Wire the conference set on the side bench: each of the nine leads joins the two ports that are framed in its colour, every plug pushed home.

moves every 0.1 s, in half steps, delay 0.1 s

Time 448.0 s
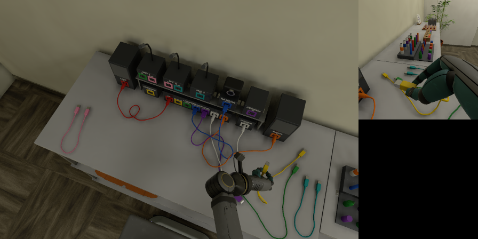C565 R566707307535571561587499451002t515528604i513549606m506538553e530659214

R382500543500486500500e495480546
R382502543501486502500t500518493i504479491e489478553
R382500543501486502500t500516494i503481492e484474559
R382500543500484503500t500514495i503484493e478472564
R382500543498484501500t500517494i502482492e469470565
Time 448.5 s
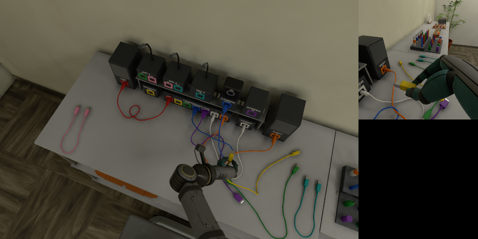C565 R539707317528571565592499461003t514528604i516549606m506538553e527653226

R383502544498484501500t502514495i499484493e460470567
R383500544500486500500t503513496i501486495e449470565
R387500542501486502500t503510497i500489496e440472560
R403500534501488502500e440476547
R428500527501490502500
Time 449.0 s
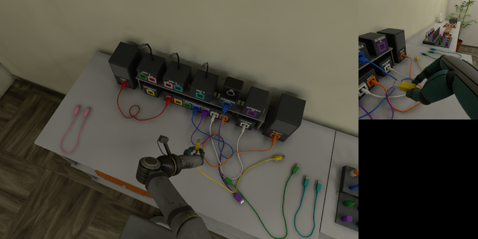C565 R512707326521571567596499471004t514527605i514549606m506538553e515646240

R459498515
hold
hold
hold
hold
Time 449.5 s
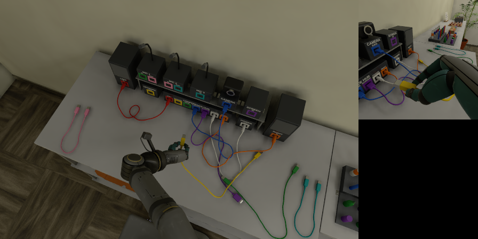C565 R505707329518571568597500474004t515527605i513549606m506538553e511645242

hold
hold
R503502500
hold
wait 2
B500501500
